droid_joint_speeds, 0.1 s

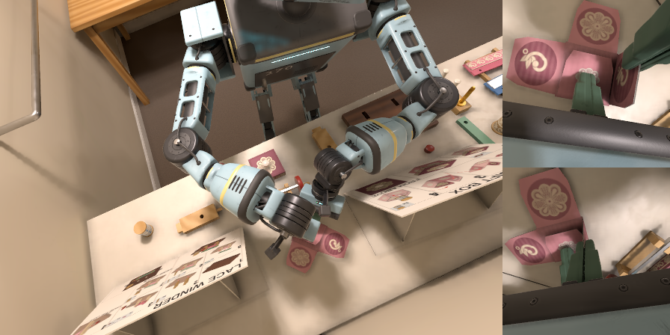R joints 119 23 -81 71 89 -97 -94, 608 -141 64, -9 4 -100, -61 -79 3, 0. L joints 111 9 -86 85 54 -64 43, 607 -90 21, 46 -35 -82, -61 -80 0, 0. Torso joints 310. Base. Camera 766 -182 798, -45 -4 -89, 21 97 -15

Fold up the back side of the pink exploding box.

[0.00, 0.00, 0.00, 0.00, 0.00, 0.00, 0.01, 0.74, 0.10, 0.19, 0.10, 0.41, 0.06, -0.24, 0.13, 1.00, 0.000, 0.000, 0.000, 0.00]
